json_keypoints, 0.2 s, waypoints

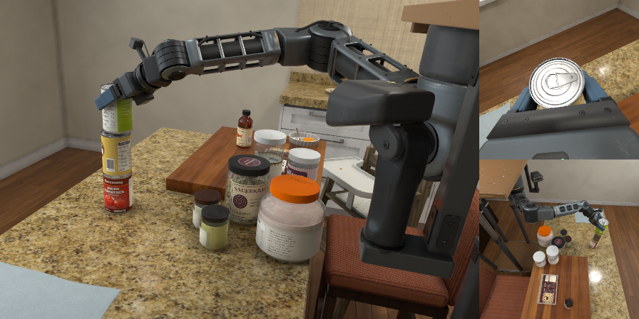R 1023 -236 301, 79 -25 -55, -31 -95 0, 76. Camera 520 645 548, 18 -91 -37, -97 -22 8
{"arm": {"points": [927.9, -205.9, 367.7, 1037.8, -190.7, 301.3, 1008.4, -282.2, 301.2]}}

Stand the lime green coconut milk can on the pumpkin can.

{"arm": {"points": [928.2, -205.9, 364.7, 1034.8, -200.6, 298.4, 1011.8, -272.0, 298.2]}}
